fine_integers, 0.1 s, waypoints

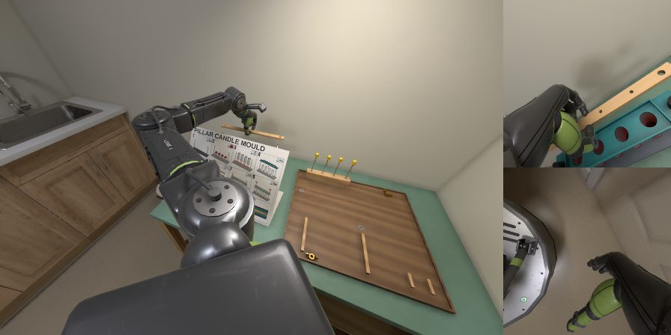R 122 -332 438, -71 23 -67, 61 -28 -74, 96, tips 15 -12 123, 21 106 124, 4 106 125, -13 107 122, -28 104 102. L 250 759 1015, 3 1 -100, -64 -77 -2, 9, tips 17 -27 107, 19 -58 108, 6 -45 63, -10 -43 56, -22 -42 51. Base. Head 73 42. Camera 44 82 1425, 22 71 -67, 96 -29 0
12235,-33232,43769,-19945,-13411,6622,9600,1495,-1207,12305,2110,10568,12423,396,10635,12531,-1254,10672,12161,-2814,10438,10221,24964,75887,101481,-29359,10684,-384,947,1714,-2691,10685,1861,-5785,10805,640,-4492,6265,-1007,-4263,5591,-2199,-4219,5071,0,0,0,12727,7303

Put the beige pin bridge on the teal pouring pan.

12238,-33267,43728,-19935,-13410,6618,9600,1492,-1200,12307,2112,10562,12425,393,10631,12533,-1256,10666,12164,-2815,10434,10224,25003,75827,101480,-29410,10676,-335,0,1685,-2976,10469,1941,-5160,10459,641,-4494,6257,-962,-4124,5738,-2164,-4219,5059,-11,0,1,12654,7291
